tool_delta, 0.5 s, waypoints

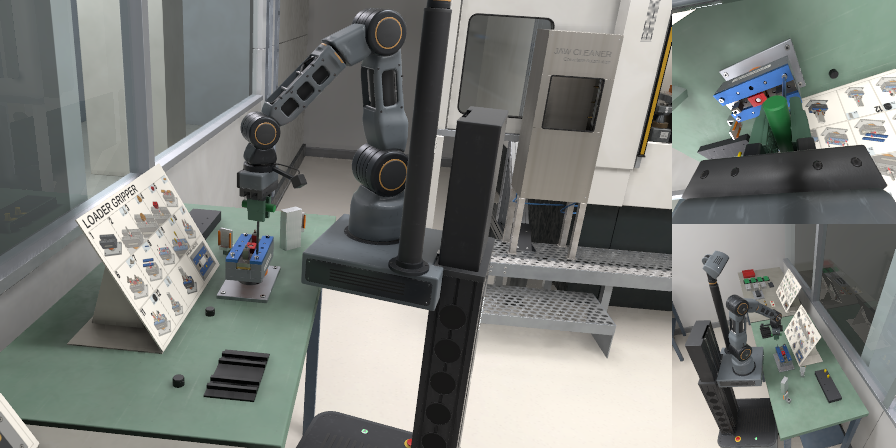R -145 446 1252, 0 100 0, -27 0 -96, 17. Base. Camera 1516, 2 34 94, 100 -6 0

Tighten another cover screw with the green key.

R499500508500500514483 B500500500
